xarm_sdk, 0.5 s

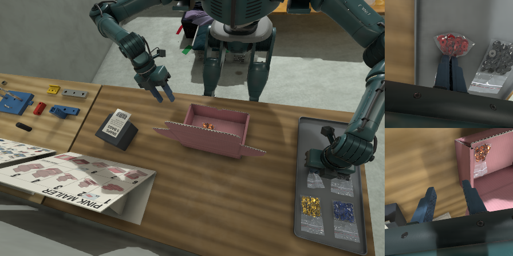R 457 -188 147, 21 30 -93, -4 95 30, 44. L 567 360 19, 1 2 -100, 2 100 2, 2. Base. Camera 781 97 702, -37 -25 -90, -27 95 -16
right.set_servo_cartesian([457.2, -188.3, 146.9, 162.0, 12.3, 178.3])
right.set_gripper_position(342)
left.set_servo_cartesian([567.3, 359.8, 19.5, 178.9, 0.8, 178.6])
left.set_gripper_position(14)
base.move(0.0, 0.0, 0.0)

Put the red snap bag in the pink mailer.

right.set_servo_cartesian([457.6, -188.1, 146.8, 162.0, 12.4, 178.3])
left.set_servo_cartesian([552.5, 344.0, 114.3, 179.0, 2.0, 179.1])
left.set_gripper_position(6)
base.move(0.1, 0.1, 0.0)
